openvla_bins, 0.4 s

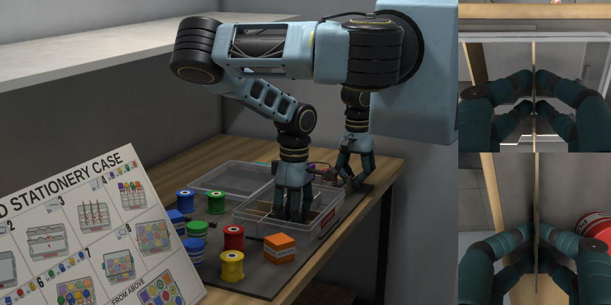R 317 71 1595, 2 96 29, -86 -14 49, 0, tips 19 -6 131, 19 9 131, -19 9 131, -19 -6 131. L 135 140 1342, 1 95 30, -48 26 -84, 0, tips 19 7 131, 19 -9 131, -19 -9 130, -19 8 130. Base. Camera 580, -1 -95 -30

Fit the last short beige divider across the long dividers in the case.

128 110 122 128 128 128 0 128 133 126 128 121 124 128 121 124 128 134 124 125 105 120 128 126 127 23 128 132 128 128 125 128 128 125 128 128 132 128 128 128 128
